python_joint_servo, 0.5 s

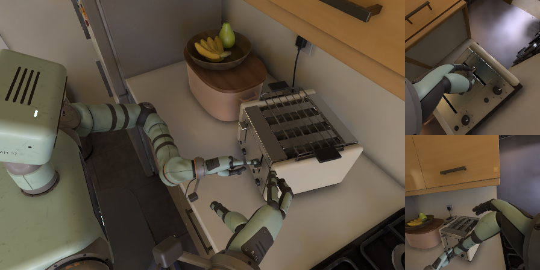R joints 21 80 46 133 -101 77 -122, 345 -243 401, 28 82 -49, 95 -15 29, 81, tips 13 -10 103, 18 89 104, 3 90 105. L joints 60 30 -71 119 -1 -92 110, 495 -44 85, 75 -24 -62, -59 20 -78, 0, tips 28 -66 79, 25 -102 98, 4 -34 54. Torso joints 247. Camera 211 -392 758, 28 60 -75, 89 -46 -4
right.servo_j([0.366, 1.401, 0.810, 2.325, -1.766, 1.347, -2.136])
right.gripper.move(0.081)
right.move_thumb(0.013, -0.010, 0.103)
right.move_index(0.018, 0.089, 0.104)
right.move_middle(0.003, 0.090, 0.105)
left.servo_j([1.046, 0.523, -1.246, 2.070, -0.012, -1.610, 1.927])
left.gripper.move(0.000)
left.move_thumb(0.028, -0.066, 0.079)
left.move_index(0.025, -0.102, 0.098)
left.move_middle(0.004, -0.034, 0.054)
torso.move(0.247)

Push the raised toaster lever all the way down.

right.servo_j([0.364, 1.399, 0.807, 2.324, -1.767, 1.345, -2.137])
left.servo_j([1.011, 0.511, -1.310, 1.994, -0.101, -1.561, 1.981])
left.move_index(0.024, -0.084, 0.105)
